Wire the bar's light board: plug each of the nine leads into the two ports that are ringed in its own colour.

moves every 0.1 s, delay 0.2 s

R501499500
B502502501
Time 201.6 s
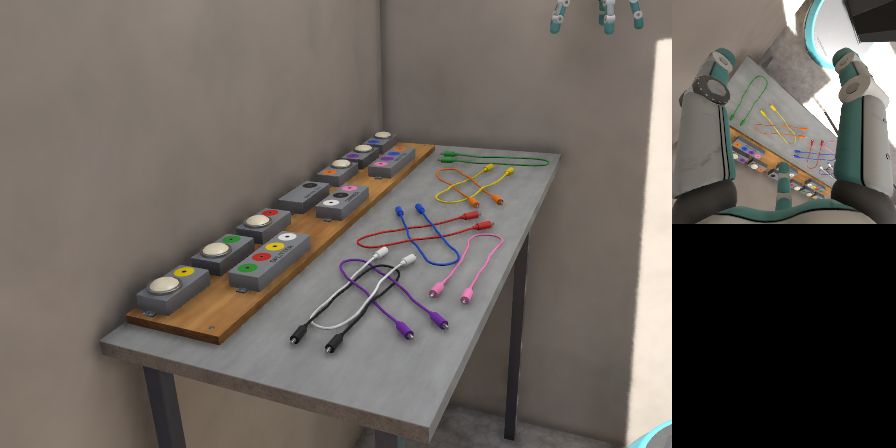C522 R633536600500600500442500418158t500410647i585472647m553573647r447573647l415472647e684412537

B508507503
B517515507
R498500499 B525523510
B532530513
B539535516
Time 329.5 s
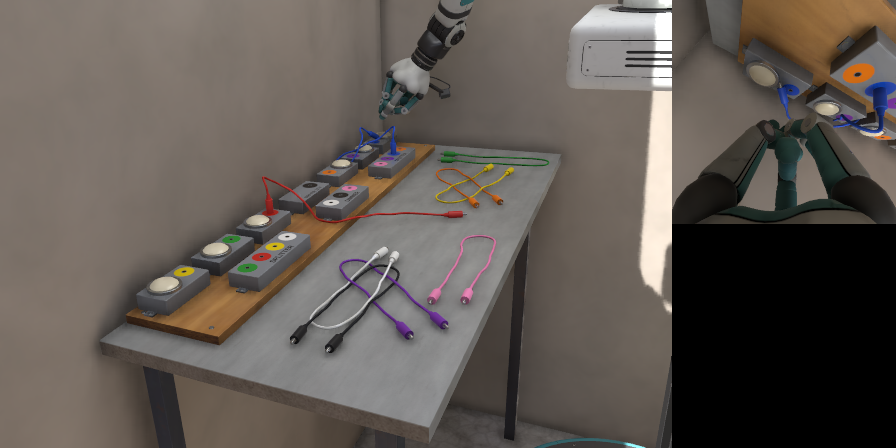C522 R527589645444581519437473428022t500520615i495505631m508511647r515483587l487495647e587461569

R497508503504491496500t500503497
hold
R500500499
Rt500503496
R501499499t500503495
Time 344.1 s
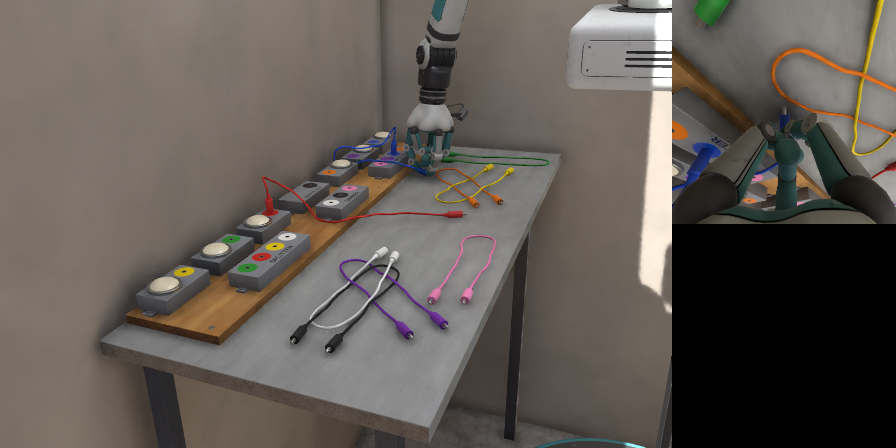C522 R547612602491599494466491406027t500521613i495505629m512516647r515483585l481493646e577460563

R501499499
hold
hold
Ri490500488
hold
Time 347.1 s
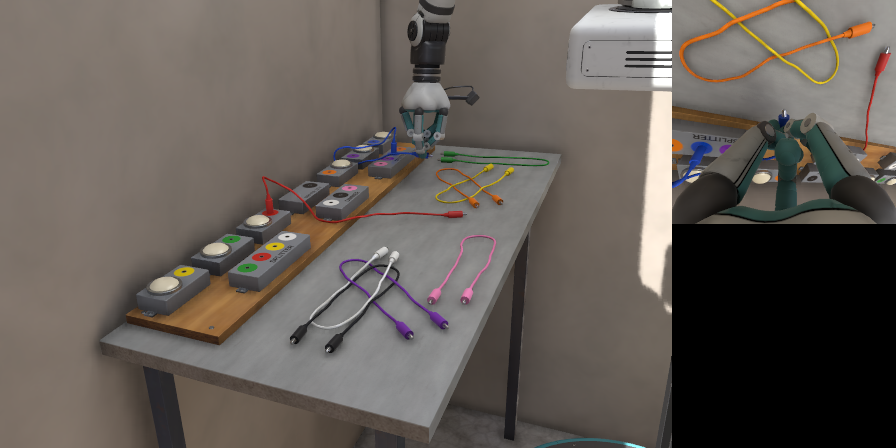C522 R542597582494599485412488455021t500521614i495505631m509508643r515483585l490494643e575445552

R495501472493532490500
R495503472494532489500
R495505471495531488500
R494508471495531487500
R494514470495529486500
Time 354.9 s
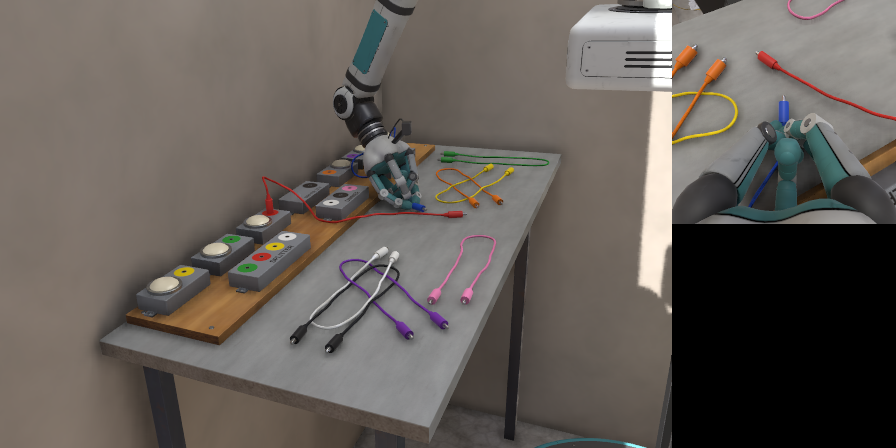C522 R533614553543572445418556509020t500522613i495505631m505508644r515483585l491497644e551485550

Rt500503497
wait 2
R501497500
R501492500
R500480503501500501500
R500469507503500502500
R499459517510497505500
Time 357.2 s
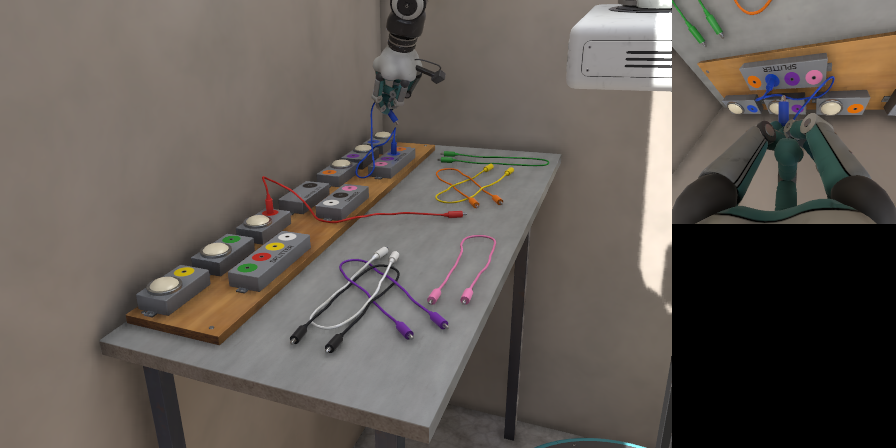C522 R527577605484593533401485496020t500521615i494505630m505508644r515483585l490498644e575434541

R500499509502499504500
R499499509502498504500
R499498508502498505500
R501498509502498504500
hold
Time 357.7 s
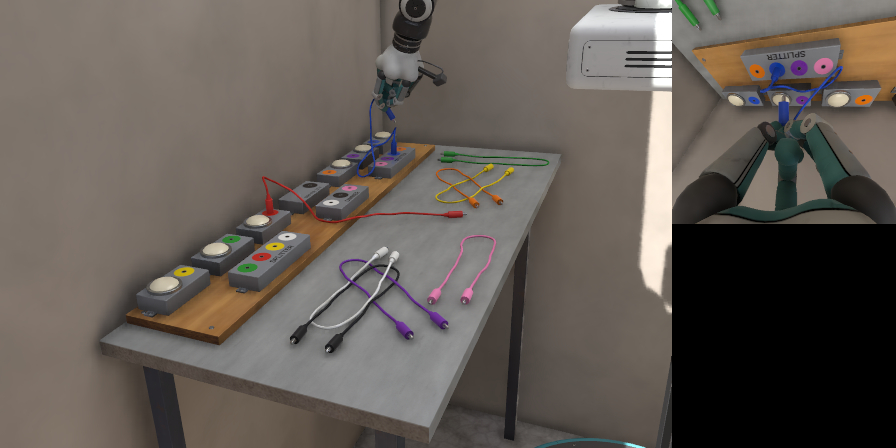C522 R526576610476590536403477492020t500522614i495505630m505508644r515483585l490498644e577435544

R501498502
hold
hold
hold
hold
R500492510503500505500
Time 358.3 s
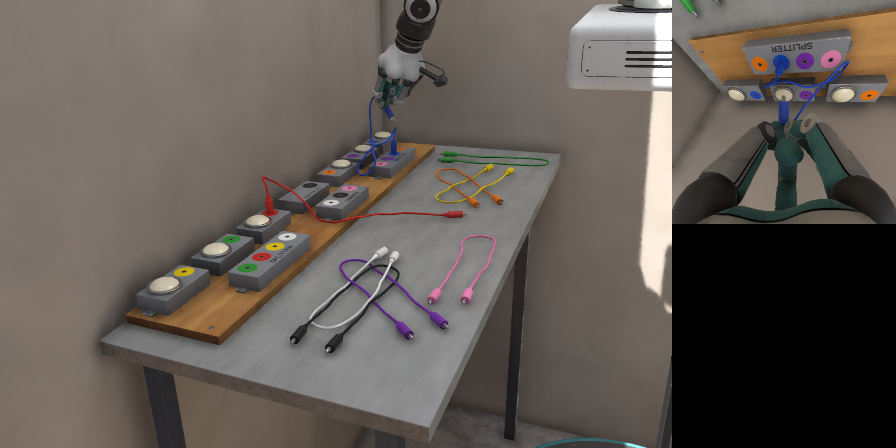C522 R526576613472589537404474490020t500522613i495505630m505508644r515483585l490498644e578435545

R498486522505498509500
R498491534505495513500
R497501540505493517500
R496511544503491519500
R495520547502490519500
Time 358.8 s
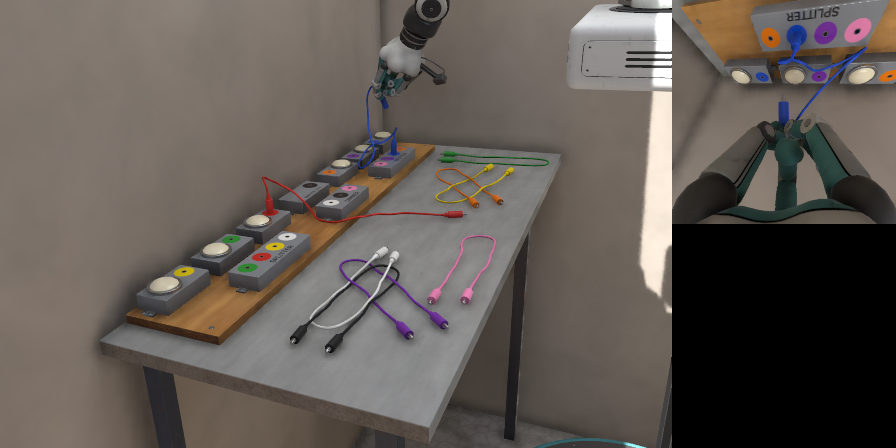C522 R524573623458581540409461483020t500522614i494505630m505508644r515483585l490498644e581436548

R496530542501490517500
R498536532501493512500
R498534520500496507500
R498528510
R499519503
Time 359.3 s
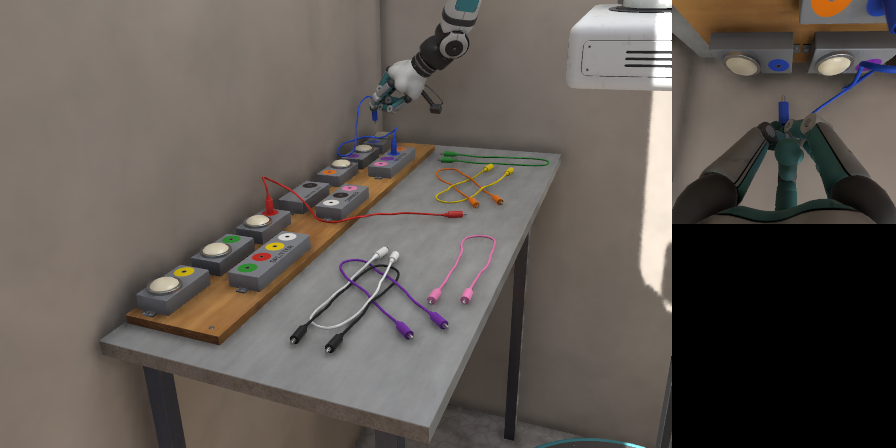C522 R521586644432565533427439470020t500522613i495505630m505508644r515483585l490498644e586459568

R500509500
R500502499500500500500
hold
hold
hold
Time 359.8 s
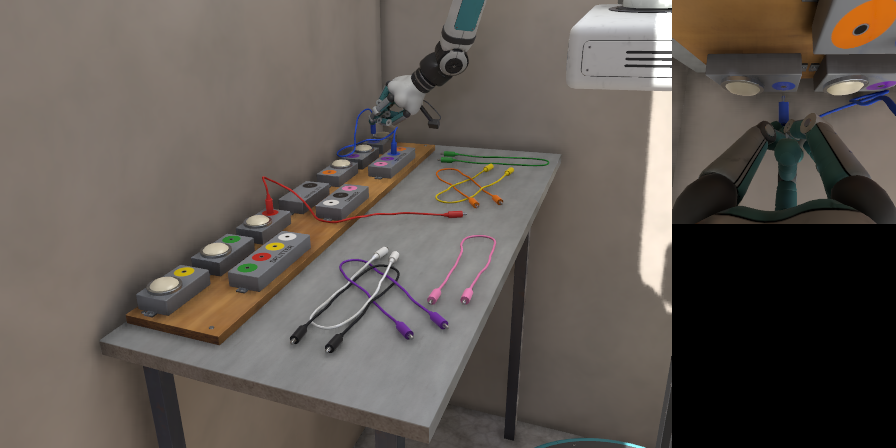C522 R521594646431565532428438470020t500522615i494505630m505508644r515483585l490498644e586469572

hold
hold
R501498499
hold
hold
R500498498
hold
hold
R501498499
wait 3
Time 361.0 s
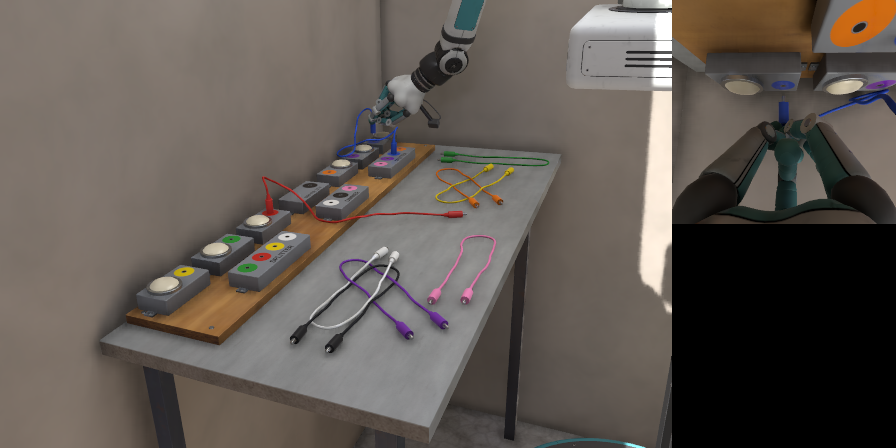C522 R521593646431565533428438470020t500522613i495505630m505508644r515483585l490498644e586469571

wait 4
R500499499
hold
hold
hold
R501499499
R501500498
R501501498501500501500
R501502499501500502500
R501503499501500502500
R501504498501500503500
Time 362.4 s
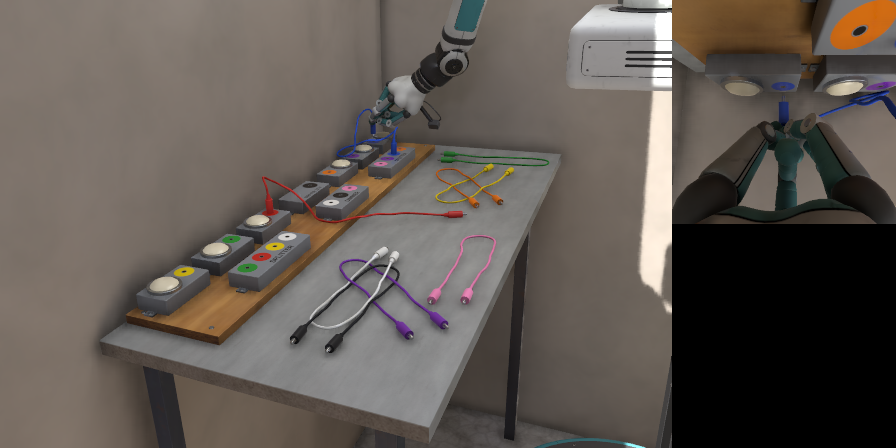C522 R521594645430564533428438469020t500522614i494505630m505508644r515483585l490498644e586469572

R501504498501501503500
R502503499
R501502499500500502500
R501502498
R501502498
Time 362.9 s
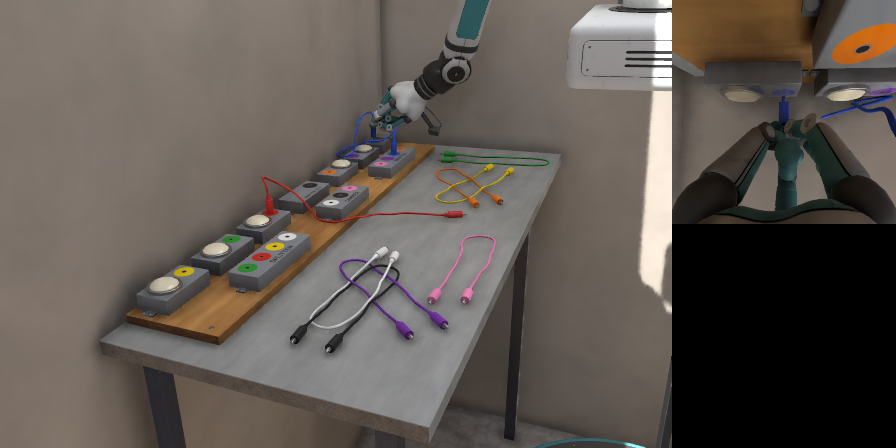C522 R521596646428561534430435469020t500522613i495505630m505508644r515483585l490498644e587472573

R501503498
R501503499
R501503498
R501502498
hold
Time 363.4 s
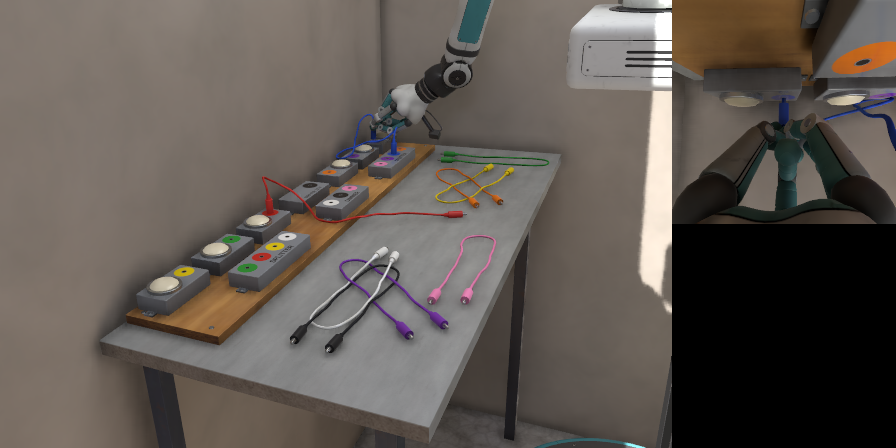C522 R521598645427560534431434469020t500522615i494505630m504509644r515483585l489499644e587474573

hold
hold
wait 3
R500499499
R500498499
R500497499
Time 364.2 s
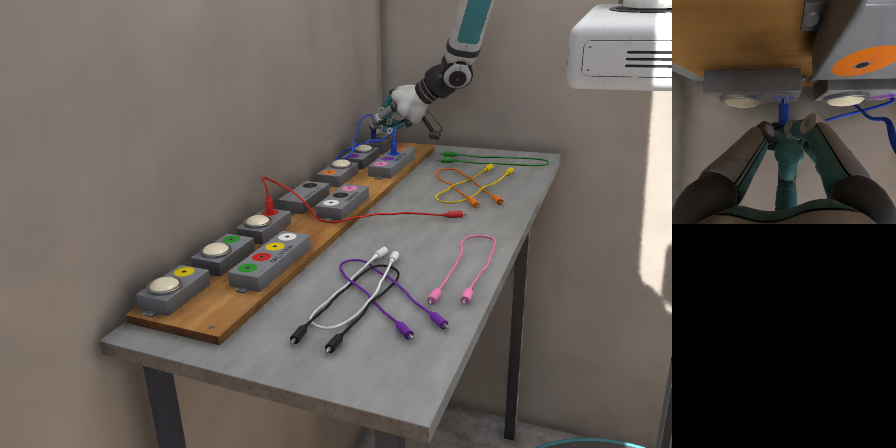C522 R521598645427560534432434469020t500522614i494505630m503510644r515483585l488500645e587474573

R500495499
R500494499
R500494499
R499497499
R498499500
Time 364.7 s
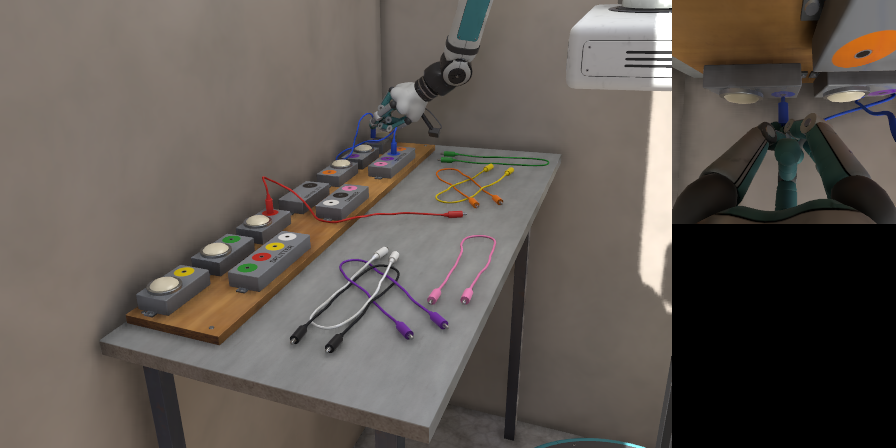C522 R521596645427560534431434469020t500522613i495505630m504509644r515483585l489499645e587473573

hold
R500501499
R501502499
R501503499
R501503499
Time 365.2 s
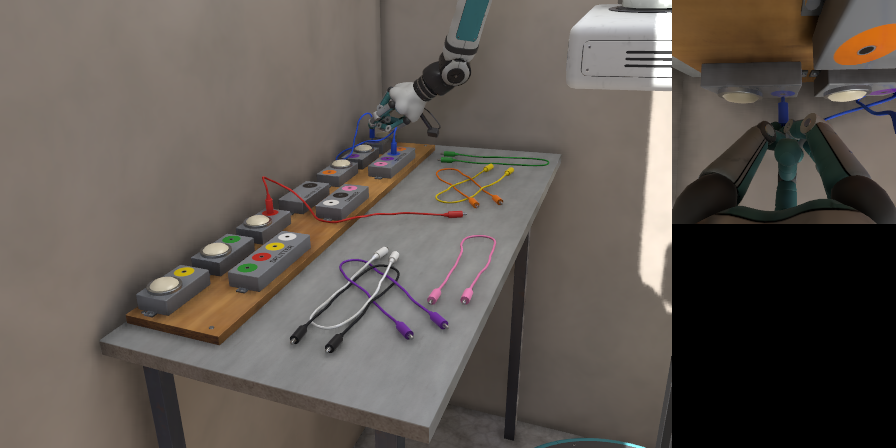C522 R520597646427560534431434469020t500522615i494505630m504508644r515483585l489499645e587473573

R501503498
hold
hold
R501502499
hold
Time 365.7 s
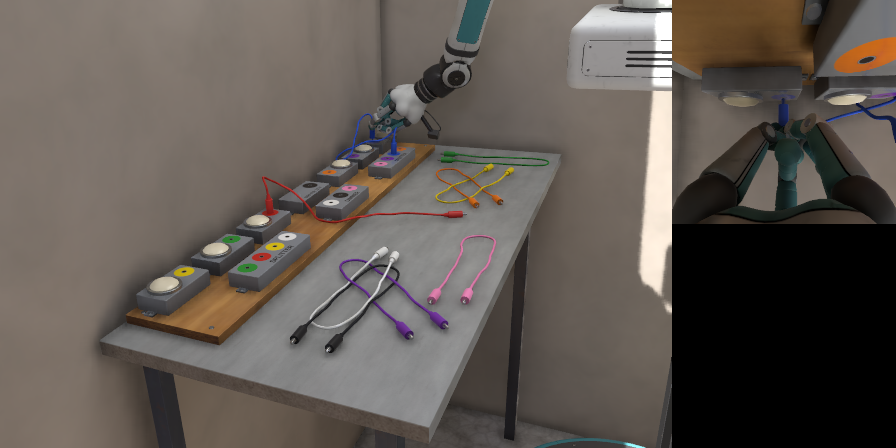C522 R521598646427560534432434469021t500522613i495505630m503510644r515483585l488500645e587474573

hold
hold
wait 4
R500500498
R500499498
R499497499
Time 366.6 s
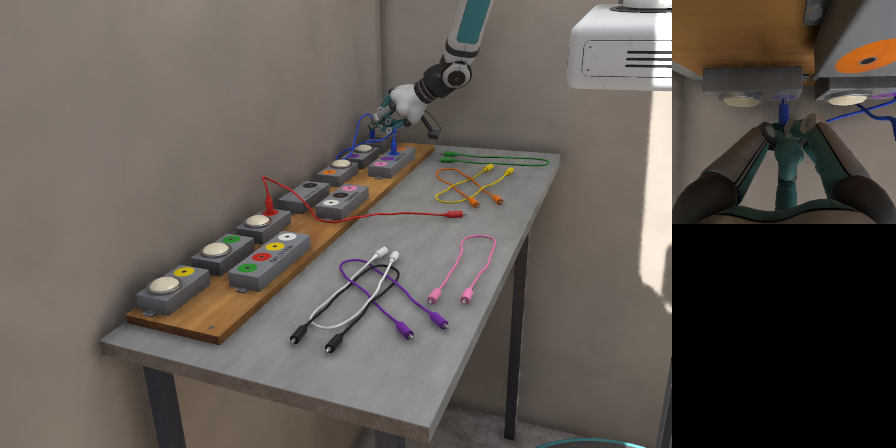C522 R521598646427560534432434469021t500522613i495505630m503510644r515483585l488500645e587475573

R499496499
R500495499
R501494499
R504496497
R506499496
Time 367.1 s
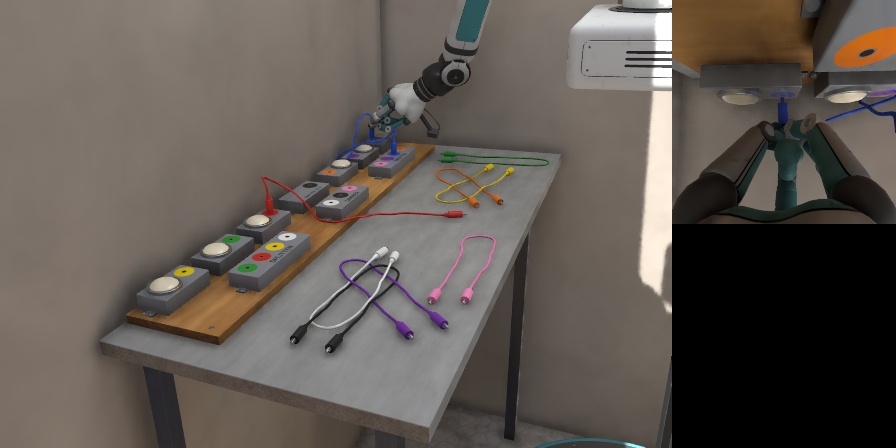C522 R520597646427560534431434469020t500522615i494505630m504508643r515483585l488499645e586473573

R505500497
R502501499
R501502499
R501504498
R501503498
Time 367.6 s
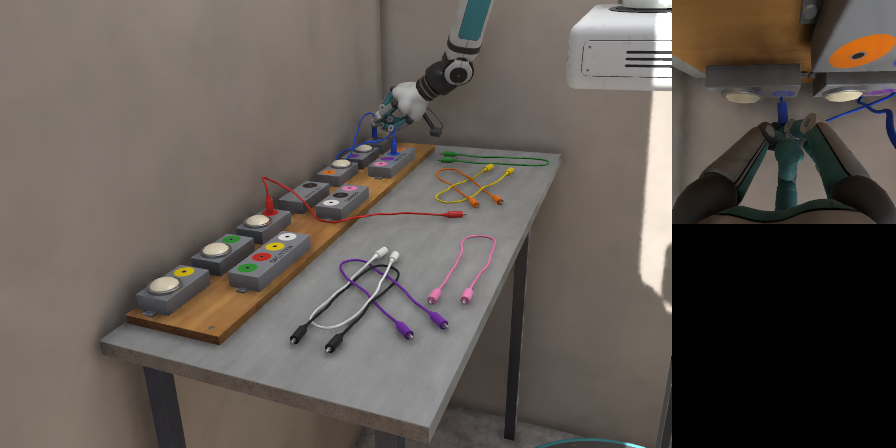C522 R522596645427560534431434469020t500522614i495505630m504508643r515483585l488499645e587473573

R502503499
hold
R501501499
hold
hold
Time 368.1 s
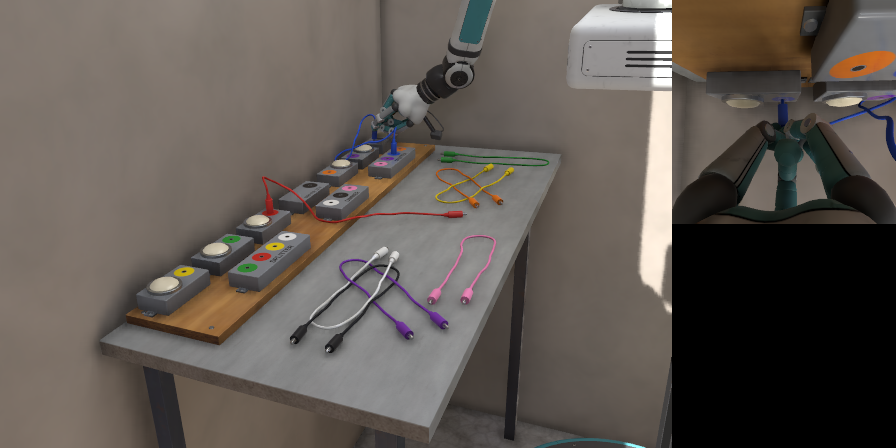C522 R522598645427560534432434469020t500522614i494505630m503509644r515483585l488500645e587474573

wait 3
R501502498
R502502497
R502504497
R501504499
R501504499
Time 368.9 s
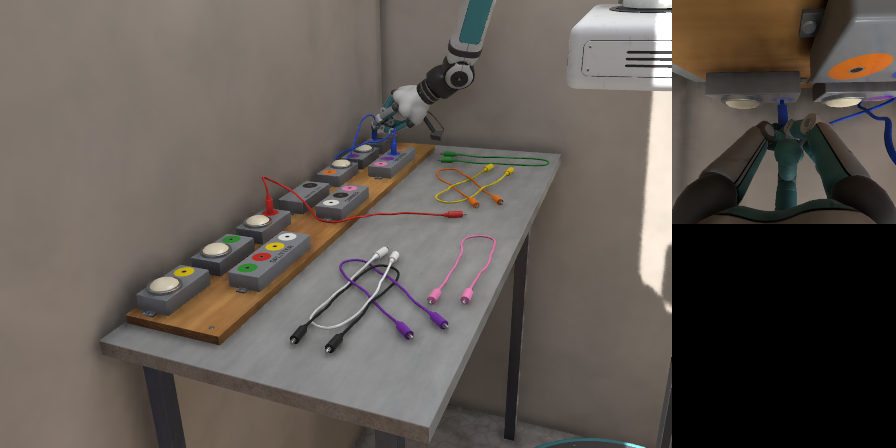C522 R522598645427560534432434469020t500522615i494505630m503509644r515483585l487501645e587474573

hold
hold
R501502499
hold
hold
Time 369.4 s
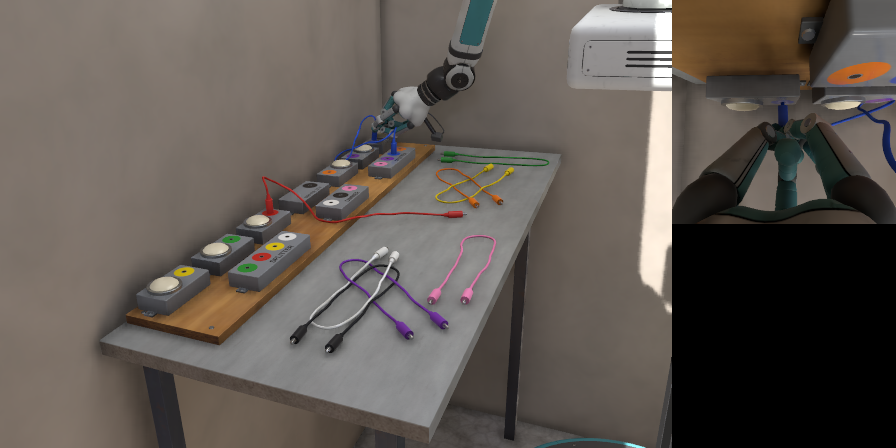C522 R522599644427559534432434469021t500522614i495505630m503510644r515483585l487501645e587475574

hold
hold
R499504500498500496500
R498506501497500493500
R499508500498501494500t500503496
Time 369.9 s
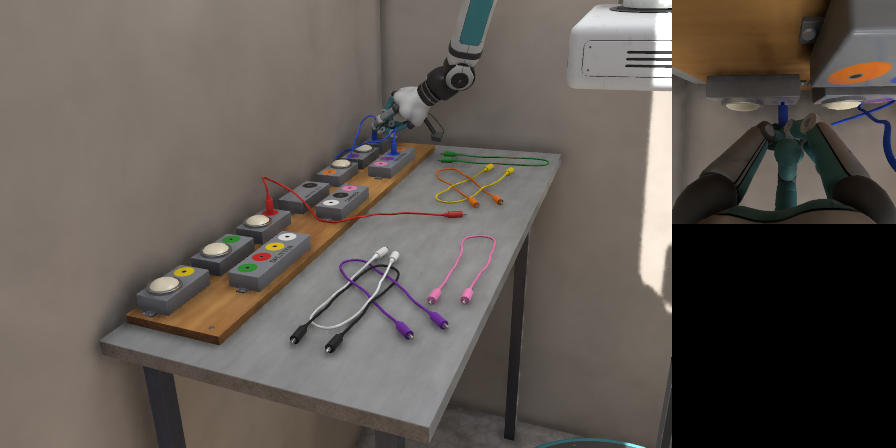C522 R522599645427560534431434469021t500522614i494505630m503510644r515483585l487501645e587475574

R501511499
R503513497m499491496l510500495
R504512498499500499500
R504512497t500503497m499489495l511498495
Rm499489496l511498495
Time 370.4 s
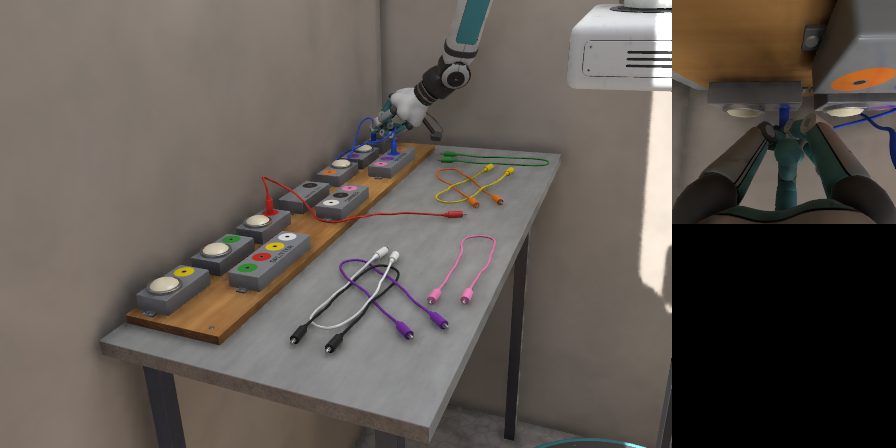C522 R522601645431564533428437470023t500522614i494505630m501514644r515483585l485505645e586475573

hold
hold
R498501499
R495493500
R496494500
Rt500503496m497493497l509502495
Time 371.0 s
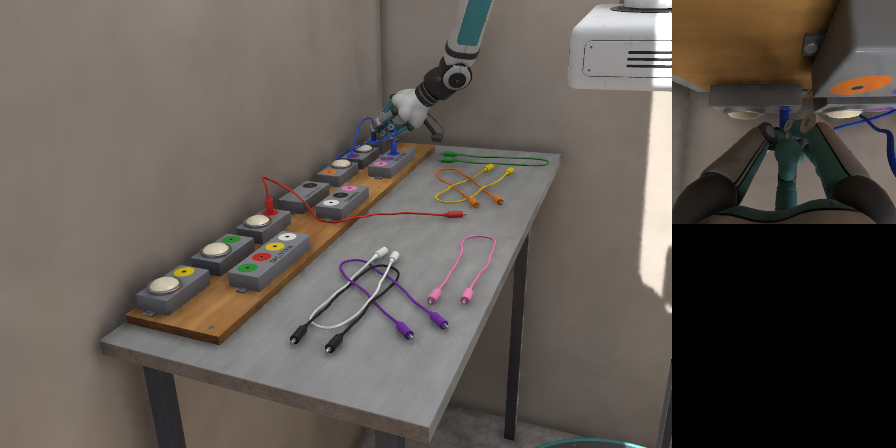C522 R522601645431564533428437470024t500522614i495504631m500515644r515483585l485506645e586475573

R500498499m496496497l508505495
hold
Rt500503497i491500490m505507500l497499500
Ri490500489l496498500
Rm505507500l495498499
